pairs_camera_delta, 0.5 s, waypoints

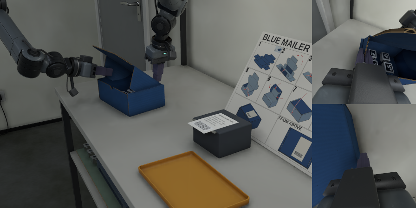R 4 -98 1361, -10 82 56, 82 -25 51, 0. L -177 -119 1388, 79 6 62, 59 23 -77, 7. Base. Camera 511, -4 -92 -38

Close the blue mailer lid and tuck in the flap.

R: position x=-11 y=+37 z=+16 rotation rx=+0.1 ry=+0.2 rz=-0.1 | L: position x=+0 y=+1 z=-1 rotation rx=-0.2 ry=+0.0 rz=-0.2 grip=+12 | base forward=+0 left=+0 turn_left=+0.0
